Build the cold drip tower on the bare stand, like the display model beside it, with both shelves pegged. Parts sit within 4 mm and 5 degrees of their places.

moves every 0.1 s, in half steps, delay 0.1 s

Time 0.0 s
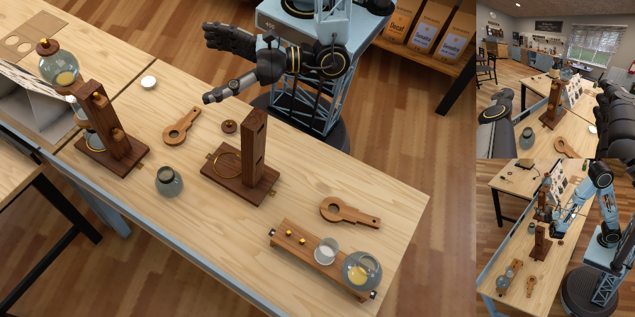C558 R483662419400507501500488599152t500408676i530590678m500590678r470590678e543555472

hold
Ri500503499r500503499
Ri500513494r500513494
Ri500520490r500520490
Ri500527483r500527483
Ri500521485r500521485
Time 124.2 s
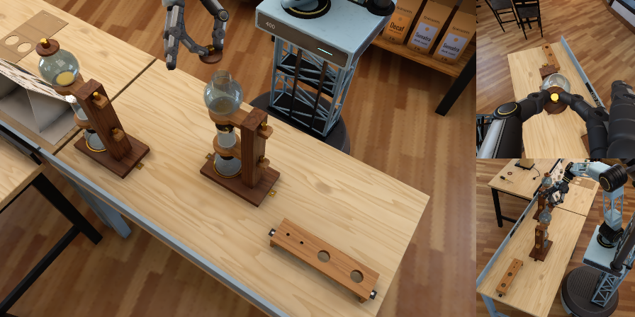C558 R482654425536573442415500447015t500478676i530608670m500516677r470595677e559551482

R514516477500500500500e505504489
hold
Ri500499500
Rt500506498m500492497r500499500
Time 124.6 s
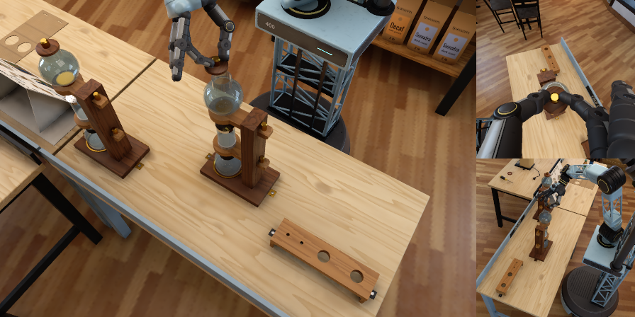C558 R485656419536573442415500447015t500478676i530608670m500516677r470595677e561552480

Rt500504499i500499500m500495499r500502499
Ri500497501r500505498
Rm500494498r500506497
Rt500504499i500496502r500505497
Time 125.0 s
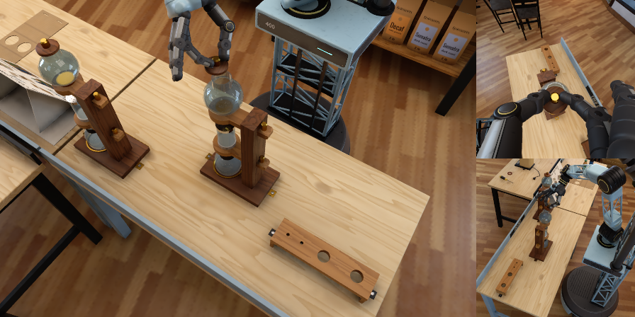C558 R485656419536573442415500447016t500478676i530606671m500517678r470596676e561552480

hold
R502500498
R503500494500500498500
R505502489500500496500
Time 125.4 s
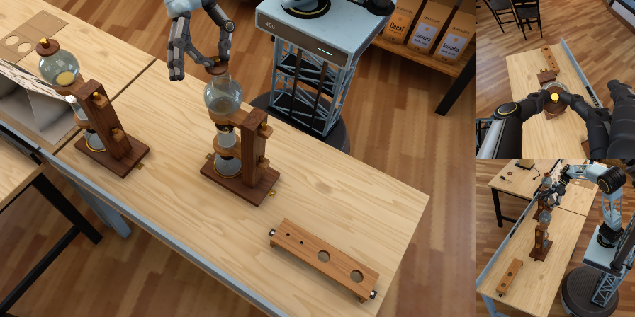C558 R485656419536573442415500447016t500478676i530602673m500517678r470601673e561552480

R503502490
R503502492500500498500
R505502491500500496500
R505502489
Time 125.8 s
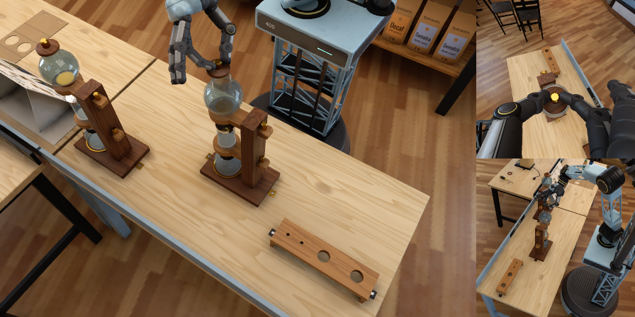C558 R486656417538572442415501447016t500478676i530602673m500517678r470601673e560552479

R503502490500500498500
R505502491502500498500
R505504493
R501506494500500498500
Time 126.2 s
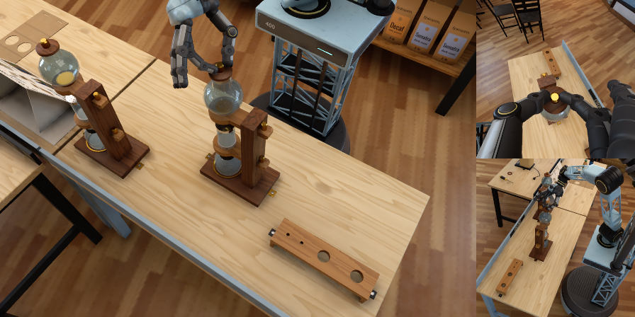C558 R487657415539572442415503447016t500478676i530602673m500517678r470601673e560553477

R502508498
R500510500
R502510500
R500510500
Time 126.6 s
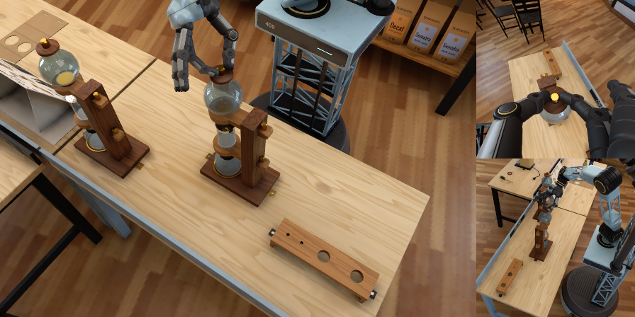C558 R487659414540571442415504447016t500478676i530602673m500517678r470601673e559554475

R500500500i500501500m500493498r500501500
Rt500505498i500498501m500491497r500499501
Ri500496502r500496502
Rt500506498r500495502
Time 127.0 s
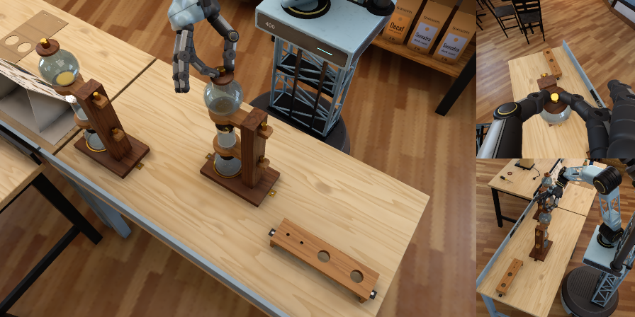C558 R488659414540571442416504447015t500478676i530602673m500517678r470602673e559554475

R498500500i500495502r500495502
hold
Rt500505498m500492497r500498501
R500502500t500504499i500502499m500493498r500502499
R500506500i500504498r500504498
R500510500t500505499i500504498
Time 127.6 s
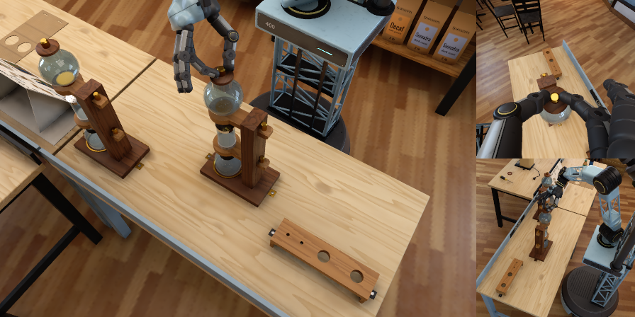C558 R487659414540571442415504447015t500478676i530597675m500516678r470597675e559554475

R500514500t500506498i500501500m500491497r500501500
R500516500t500507498i500498501m500490496r500498501
R500518498t500508498i500497502m500489496r500497502
R502520498t500509497i500497501m500487495r500497501
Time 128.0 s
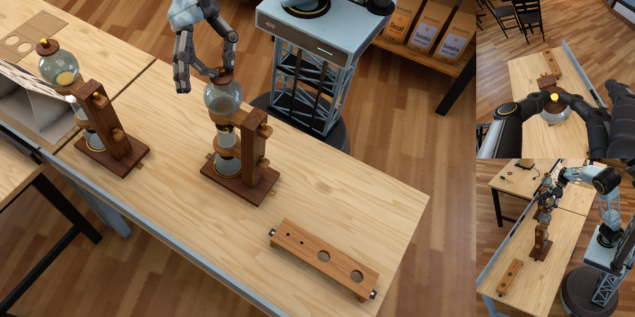C558 R487660414540571442415504447015t500478676i530598675m500516677r470598675e558554474

R502520498t500510496i500497501m500486495
R500500498500500500500r500498501
R500500498502500502500t500510497
hold
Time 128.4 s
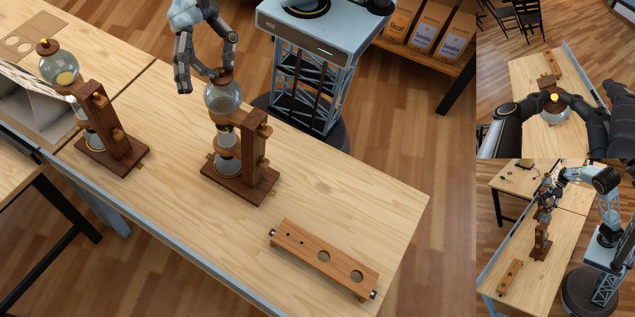C558 R487660414540571442415505447014t500478675i530595676m500516677r470595676e558554474

hold
hold
hold
R502500500t500508497m500489496
Rt500503499m500496499
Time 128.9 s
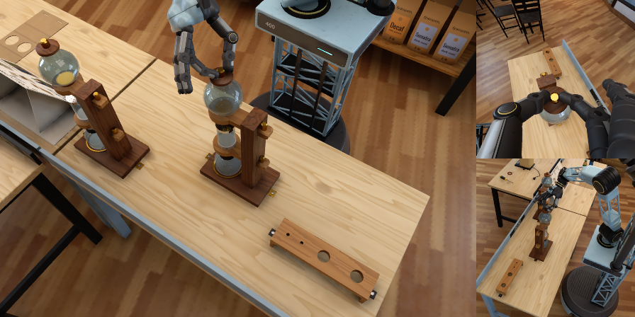C558 R487660414540571442415504447014t500478676i530595676m500516677r470595676e558554474

R502498500t500499500m500501500
hold
R500496500t500499500
R498492502t500499500m500500499
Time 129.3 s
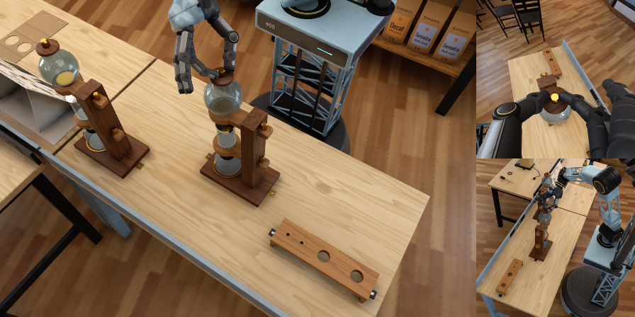C558 R487660414540571442415504447018t500477676i530595676m500518678r470595676e559554475

R493480511t500497500m500502500
R486470523t500494500i500509496m500508500r500509496
R472462545t500491500i500519490m500512501r500517491
R460460564t500489500i500520488m500513500r500517490
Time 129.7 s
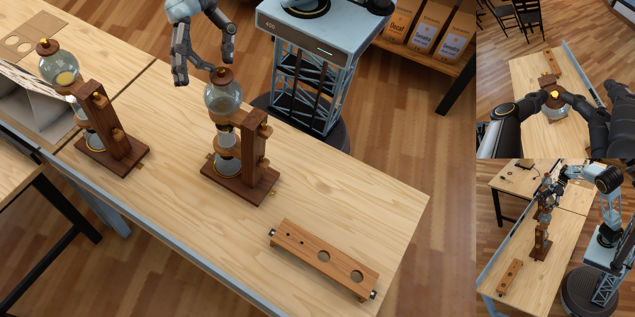C558 R485655417540572442415504447026t500473676i530600674m500522678r470600674e559553477

R453462575t500488500i500516489m500512500r500515490
R453466577t500488500i500512491m500512500r500513490
R457472571t500488500i500508493m500512500r500510492
R460476562t500490500i500505496m500510500r500507494e472492525
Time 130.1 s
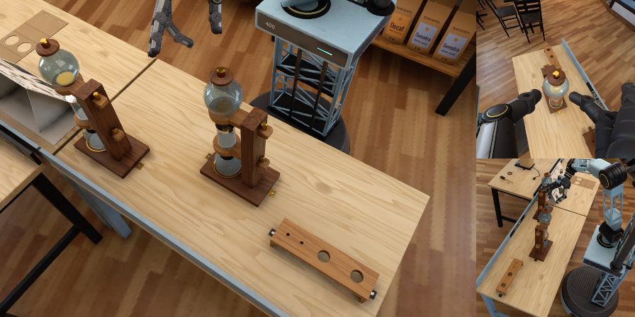C558 R476647433539571442415504447055t500459676i530621660m500538678r470619662e554550484

R469482549t500494500m500506500e476494522
R478486538
R488492519t500499500
hold
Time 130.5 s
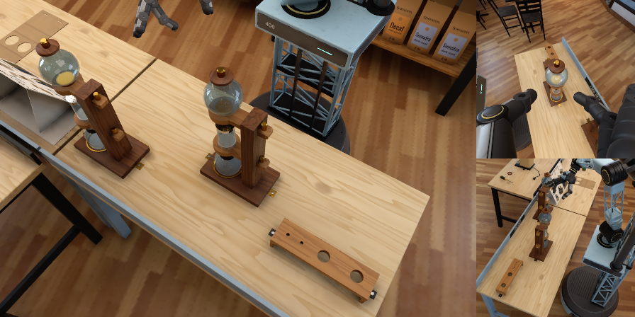C558 R470644442540571442415504447069t500452676i530625657m500545678r470624657e549549488

hold
hold
hold
hold
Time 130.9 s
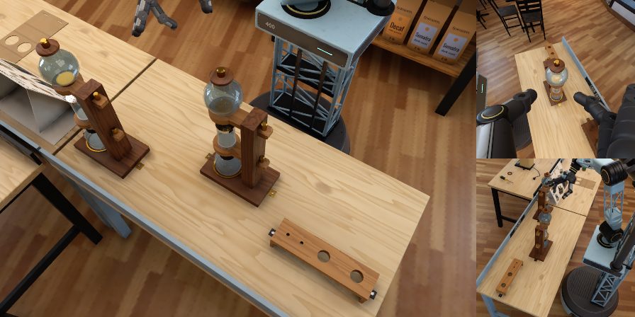C558 R469644442540571442415504447069t500452676i530624657m500545678r470624657e548549488

hold
hold
hold
hold
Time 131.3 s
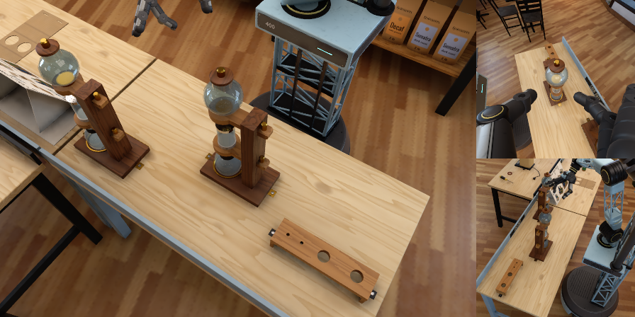C558 R469644442540571442415504447069t500452676i530624657m500545678r470624657e548549488

done
